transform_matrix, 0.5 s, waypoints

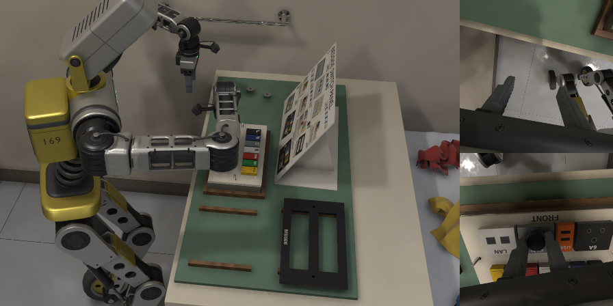R 418 2 90, 0 0 -100, 17 99 0, 26. L 370 301 130, 0 0 -100, -34 -94 0, 65. Base. Camera 99 -1337 1311, 18 72 -67, 97 -24 1
right matrix: -0.986 0.167 -0.002 0.418 0.167 0.986 0.002 0.002 0.002 0.001 -1.000 0.090; gripper: 0.026
left matrix: 0.941 -0.337 0.000 0.370 -0.337 -0.941 0.000 0.301 0.000 0.000 -1.000 0.130; gripper: 0.065
base: 0.000 0.000 0.000

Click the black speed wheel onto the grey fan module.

right matrix: -0.986 0.168 0.000 0.418 0.168 0.986 -0.005 0.002 -0.001 -0.005 -1.000 0.090; gripper: 0.041
left matrix: 0.941 -0.337 0.000 0.369 -0.337 -0.941 0.000 0.301 0.000 0.000 -1.000 0.130
